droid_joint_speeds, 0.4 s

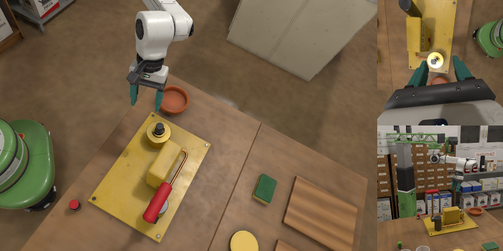R joints -18 85 84 100 -95 -80 -141, 692 -318 246, -11 -31 -94, -87 50 -6, 61. Torso joints 554. Camera 571 -714 897, 30 40 -87, 94 -30 18

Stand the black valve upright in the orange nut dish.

[-0.01, -0.27, 0.16, -0.30, 0.21, 0.33, -0.29, 0.38, -0.001]
